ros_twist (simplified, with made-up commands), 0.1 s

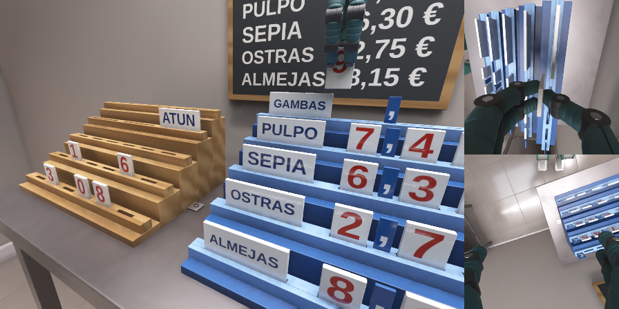R 422 -121 418, 0 0 -100, 0 100 0, 126, tips 0 -75 146, 12 74 147, -12 74 147. L 518 195 254, -6 -2 -100, 96 27 -6, 0, tips 0 7 145, 12 -8 146, -12 -9 146. Base. Head 45 19. Camera 174 66 222, 67 67 -32, 71 -71 0

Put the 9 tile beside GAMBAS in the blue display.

right_twist: {linear: {x: 0.000, y: 0.000, z: 0.000}, angular: {x: 0.00, y: 0.00, z: 0.00}}
right_gripper: {position: 0.126}
right_thumb: {thumb_x: 0.000, thumb_y: 0.000, thumb_z: 0.000}
right_index: {index_x: 0.000, index_y: 0.000, index_z: 0.000}
right_middle: {middle_x: 0.000, middle_y: 0.000, middle_z: 0.000}
left_twist: {linear: {x: 0.070, y: -0.108, z: 0.009}, angular: {x: 0.00, y: 0.03, z: 0.00}}
left_gripper: {position: 0.001}
left_thumb: {thumb_x: 0.000, thumb_y: 0.000, thumb_z: 0.000}
left_index: {index_x: 0.000, index_y: 0.000, index_z: 0.000}
left_middle: {middle_x: 0.000, middle_y: 0.000, middle_z: 0.000}
cmd_vel: {linear: {x: 0.000, y: 0.000}, angular: {z: 0.00}}
head: {pan: 0.00, tilt: 0.00}
